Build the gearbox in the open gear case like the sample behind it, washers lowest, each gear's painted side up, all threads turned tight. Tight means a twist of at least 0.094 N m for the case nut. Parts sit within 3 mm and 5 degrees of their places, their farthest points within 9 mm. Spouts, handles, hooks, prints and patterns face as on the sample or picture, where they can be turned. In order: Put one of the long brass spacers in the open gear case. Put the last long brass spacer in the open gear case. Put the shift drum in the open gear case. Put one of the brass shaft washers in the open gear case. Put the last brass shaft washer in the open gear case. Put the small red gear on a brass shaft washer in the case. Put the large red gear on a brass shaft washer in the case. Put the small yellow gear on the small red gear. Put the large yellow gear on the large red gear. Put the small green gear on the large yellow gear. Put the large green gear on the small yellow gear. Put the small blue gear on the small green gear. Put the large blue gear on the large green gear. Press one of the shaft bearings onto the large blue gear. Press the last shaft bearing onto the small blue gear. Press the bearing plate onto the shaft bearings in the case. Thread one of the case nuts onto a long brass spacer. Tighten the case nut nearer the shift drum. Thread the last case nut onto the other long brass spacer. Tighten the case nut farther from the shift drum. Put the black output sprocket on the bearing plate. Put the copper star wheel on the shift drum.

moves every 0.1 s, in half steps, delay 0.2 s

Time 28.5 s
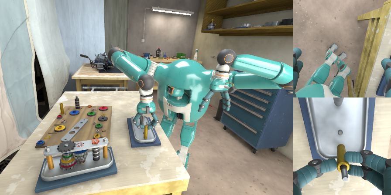C521 R507603412506600499598494520014t500483630i512512630m488515631e459523470 L586568414500600500404500471126t500575645i512426647m488426647e659527409

hold
hold
hold
R500486500
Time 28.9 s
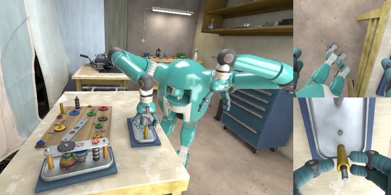C521 R507603412506600499598494520022t500480630i512519630m488519631e459523470 L586568414500600500404500471126t500575645i512426647m488426647e659527409

R500466500
R498444502
R496428502e502462518
R480436510
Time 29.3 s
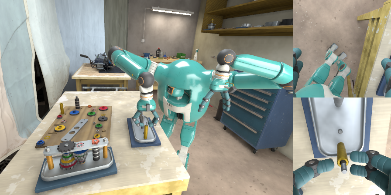C521 R507597412506600498598494520022t500480630i512519630m488519631e459521471 L586568414500600500404500471126t500575645i512426647m488426647e659527409

R458458517
R433482526
R413500534502500502500
R403510540e453506561
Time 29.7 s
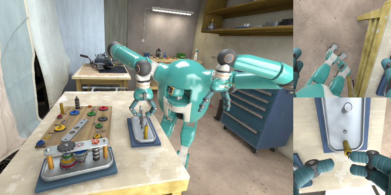C521 R499587416506600498598494520022t500480630i512519630m488519631e454516479 L586568414500600500404500471126t500575645i512426647m488426647e659527409

R401510542e454504567
R401508542500500502500e458508567
R401512542e462510567
R399514542
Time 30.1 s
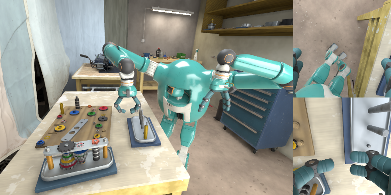C521 R478588425505600499598495520022t500480630i512519630m488519631e444518493 L586568414500600500404500471126t500575645i512426647m488426647e659527409

R399510540500498502500
R401510540
R401510540502500504500
R401510542e485512552
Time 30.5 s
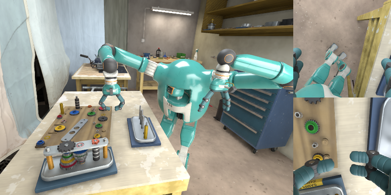C521 R456591434505600499598496521022t500480630i512519630m488519631e438522507 L586568414500600500404500471126t500575645i512426647m488426647e659527409

R401512542e489508550
R399510540500500502500e491508544
R401508540e493508538
R401510542
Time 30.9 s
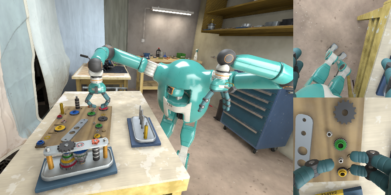C521 R435593443503600499598497520022t500480630i512519630m488519631e435524517 L586568414500600500404500471126t500575645i512426647m488426647e659527409

R401512542500500502500
R399512540
R399510540500500504500
R401510542
